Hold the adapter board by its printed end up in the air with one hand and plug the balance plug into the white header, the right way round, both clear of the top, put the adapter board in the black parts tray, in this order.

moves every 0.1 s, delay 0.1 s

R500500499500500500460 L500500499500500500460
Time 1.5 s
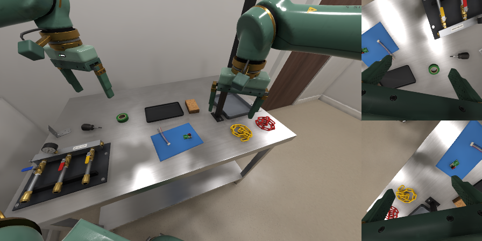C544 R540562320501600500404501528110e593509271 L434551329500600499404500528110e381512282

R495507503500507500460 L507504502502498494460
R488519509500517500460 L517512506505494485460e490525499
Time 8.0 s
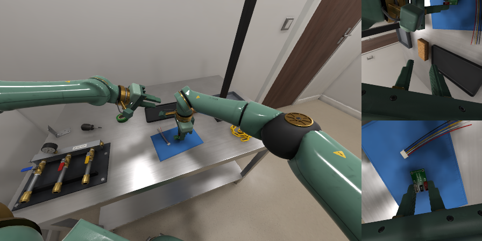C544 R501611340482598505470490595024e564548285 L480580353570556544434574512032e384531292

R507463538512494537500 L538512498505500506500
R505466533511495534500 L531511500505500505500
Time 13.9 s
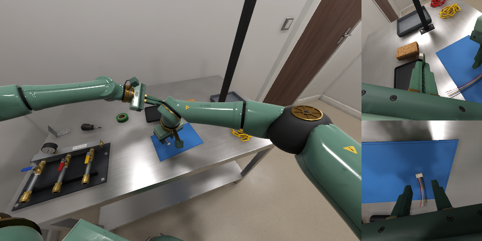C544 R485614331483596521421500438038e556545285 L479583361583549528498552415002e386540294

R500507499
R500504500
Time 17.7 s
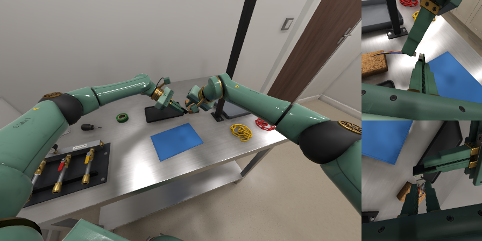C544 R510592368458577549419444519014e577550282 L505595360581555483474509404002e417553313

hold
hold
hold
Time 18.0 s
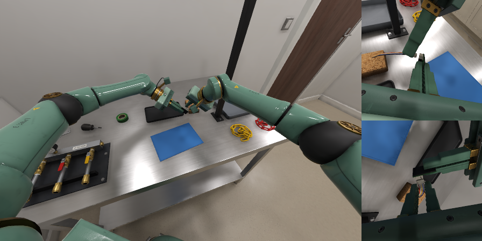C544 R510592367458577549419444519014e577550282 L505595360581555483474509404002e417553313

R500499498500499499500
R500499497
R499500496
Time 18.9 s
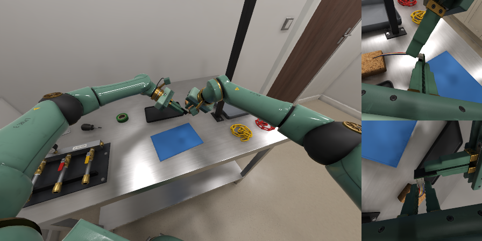C544 R510592365459576550418445517014e579550282 L505595359581555481472508404002e417553313

R495501488
R495500489
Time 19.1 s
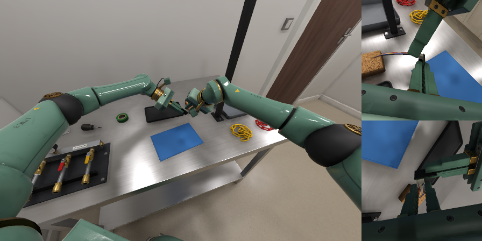C544 R509593363459576550418445517014e581551281 L505596359581556480471508405002e417553313

R496500492
R497500498
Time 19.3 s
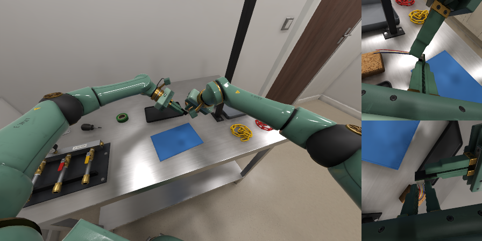C544 R509593363460576551418445517014e581551281 L505595359581555479470508405002e417553313

R499499503
R500499505
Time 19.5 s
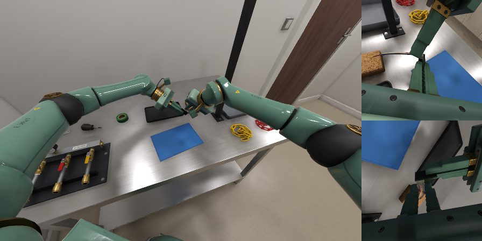C544 R509593363459577550418445517014e580551282 L505596359581556481471508404002e417553313

R501499506
L500498500500499499500
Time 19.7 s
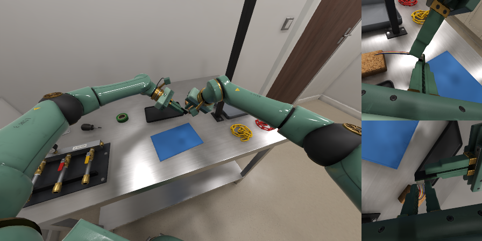C544 R509592365458577548418445517014e578550282 L505595360581556482473508404002e417553313

hold
hold
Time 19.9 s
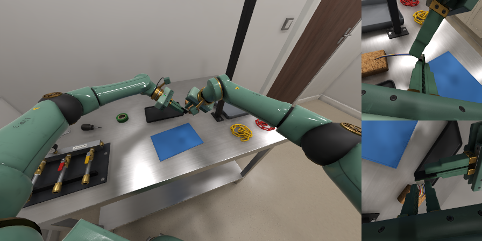C544 R509592365458577548418445517014e578550282 L505595361581555483474508404002e417553313

hold
hold
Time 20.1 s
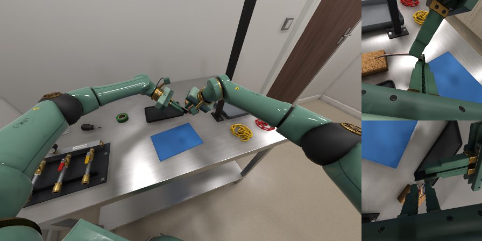C544 R509592365458577548418445517014e578550282 L505595361582555483474508404002e417553313

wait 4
R501499501501501500512
hold
hold
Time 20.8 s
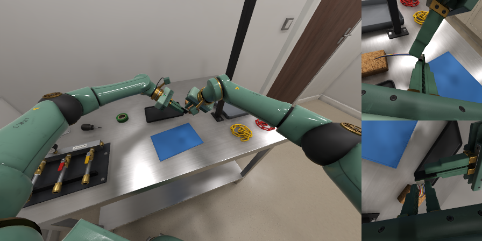C544 R510592365458577549418445517026e578550282 L505595361582555483474508404002e417553313

R499499500500500500500
R500498499 L499501500
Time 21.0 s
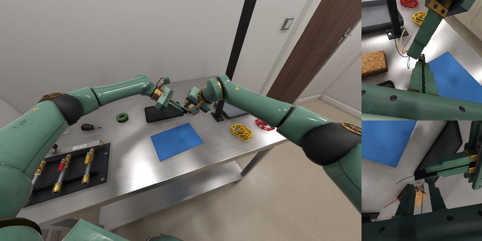C544 R510592365458577549418445517026e578550282 L505595360582555483474508404002e416553313

R502495497 L498503502
R505491494 L495506505502500502500e503506500
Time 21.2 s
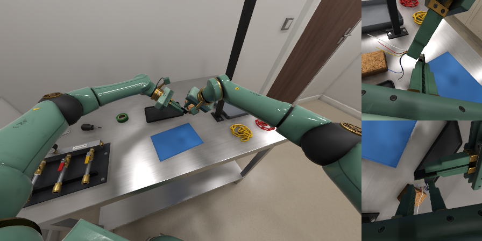C544 R510592365458577548418445517026e578550282 L505595361582555483474509404002e417554313

R508487492 L492506509505500505500e503505499
R515481487 L486505517511500510500e501500500
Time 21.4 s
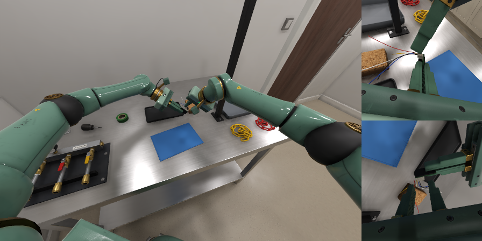C544 R511590364458577549418445517026e580549281 L504597362581556483474509404002e417555313

R527475482 L477505529519499518500
R532475482 L472503537525498522500
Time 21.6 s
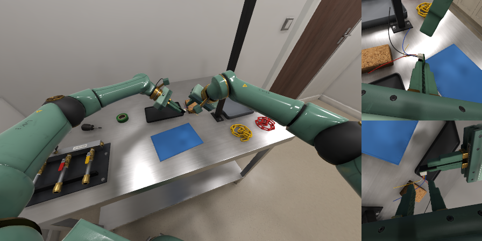C544 R515585361459577549418445517026e589546279 L500599367575565490472518405002e418553313

R526481486 L470501538527499523500
R516490491 L469504538527499524500
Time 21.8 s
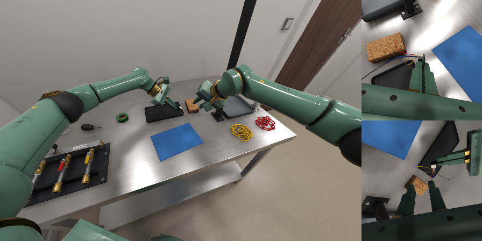C544 R521581358458577549419445517026e593544277 L495599374566575501470527408002e417551313

L469508539527498524500
R501499499 L475510532524499521500
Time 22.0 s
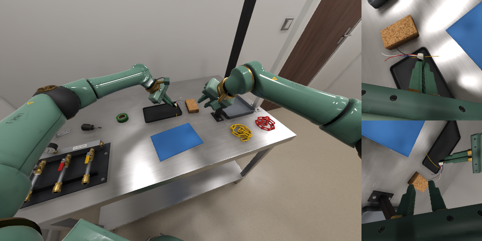C544 R525579356458577549419445517026e597543275 L487601384548585522463542417002e417547314

R500499500 L484511521520499517500
L492508511514499512500
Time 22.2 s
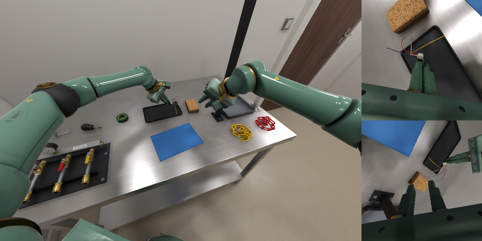C544 R525578356458577549418445517026e597543275 L482604390535586537457549424002e417546314

L497503504507500505500
hold
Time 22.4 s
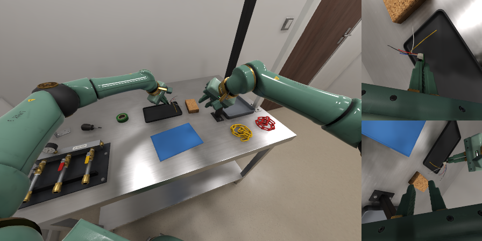C544 R525578356458577549418445517026e597543275 L481606393529585544454553429002e417546314

hold
hold
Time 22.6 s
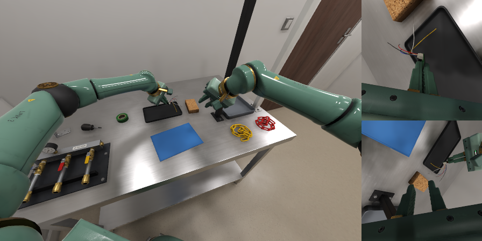C544 R525578356458577549418445517026e597543275 L480606393529585545454553429002e417547314

hold
hold
hold
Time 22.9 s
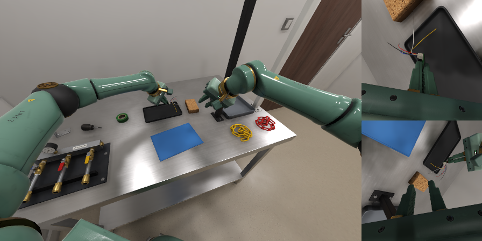C544 R525578356458577549418445517026e597543275 L480606393529585545454553429002e417547314

hold
L491511496
L484521494
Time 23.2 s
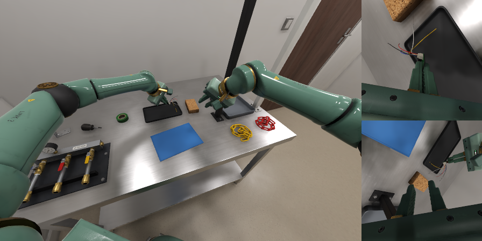C544 R525578356458577549418445517026e596543275 L479608392529585545454553429002e416547314

L488519496
L496512498
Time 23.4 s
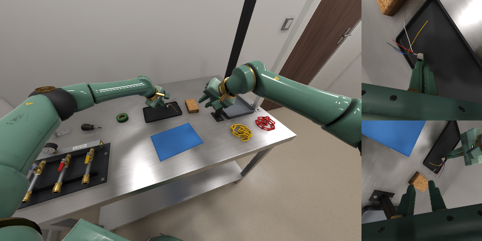C544 R525578356458577549418445517026e597543275 L476612391529585545454553429002e414550313

R501499499 L499508499
L500505499
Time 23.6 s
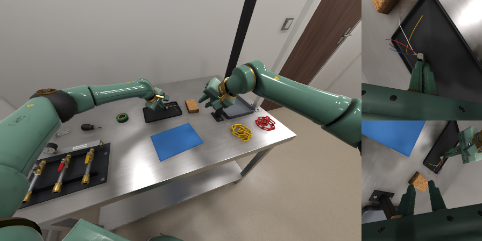C544 R525578356458577549418445517026e597543275 L476614391529585545454553429002e414551312

L499503500
hold
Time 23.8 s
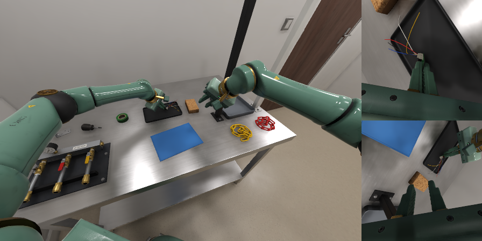C544 R525578356458577549418445517026e597543276 L476614391530584545454554429002e414551313

hold
hold
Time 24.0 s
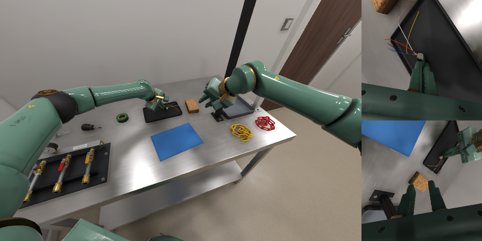C544 R525578356458577549418445517026e597543276 L476614391530584545454554429002e414551313

hold
hold
L499502499500500501510
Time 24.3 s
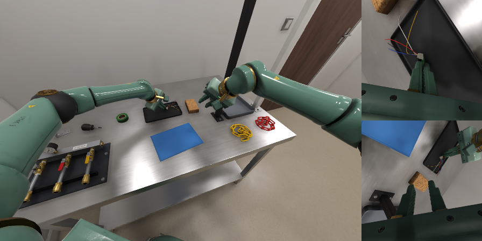C544 R525578356458577549418445517026e597543276 L476614391530584545454554429002e414551313

L499499499
L499493497
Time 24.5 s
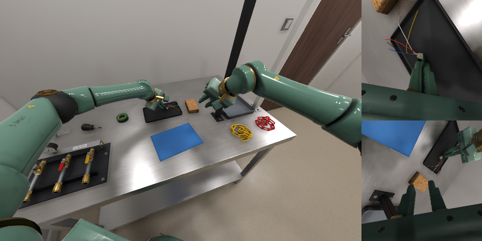C544 R525578356458577549418445517026e597543275 L476615391529584545454554429012e414551312

L498488494
L499491495
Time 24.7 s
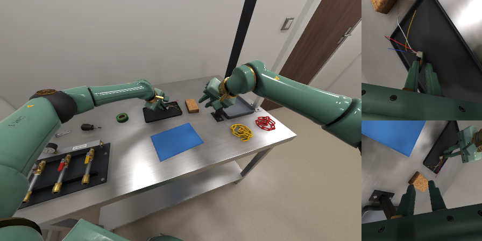C544 R525578356458577549418445517026e597543275 L476613390529584545454554429012e412550312

hold
L500500499
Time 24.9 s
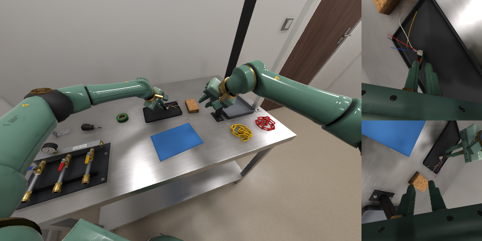C544 R525578356458577549418445517026e597543275 L475611390529584545454554430012e412549312

hold
L500499499500500500497
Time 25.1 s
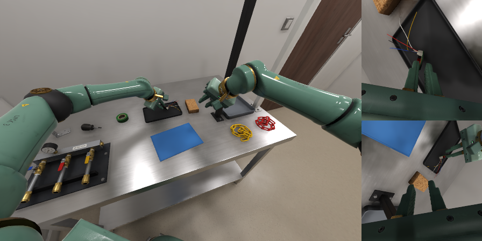C544 R525578356458577549418445517026e597543275 L476612389529584545454554429012e412549312

hold
L500499500500500500497
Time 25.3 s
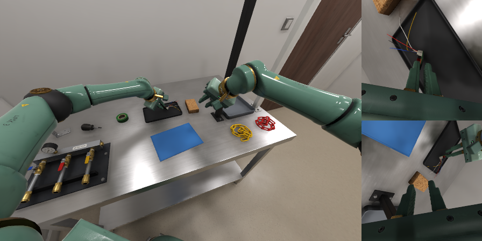C544 R525578356458577549418445517026e597543275 L476612389529584545454554429008e412549312

hold
L499500499
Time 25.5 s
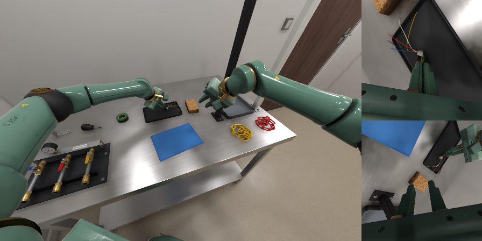C544 R525578356458577549418445517026e597543275 L476611389529584545454554429003e412549312

L498502496499500501500
L496504494497500502500
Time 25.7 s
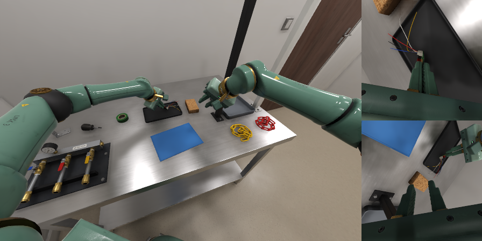C544 R525578356458577549418445517026e597543275 L475612389529585545454553429003e412549312

L496506493497500502500e501497501
L496508494497499502496
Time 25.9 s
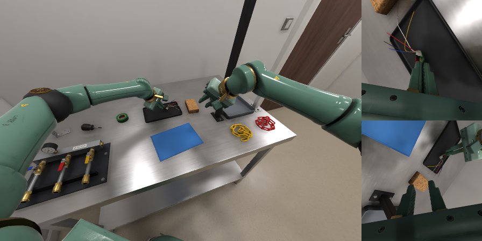C544 R525578356458577549418445517026e597543275 L475612388528586543453552428003e412549312

L497509495497499502500
L497510496496500502500
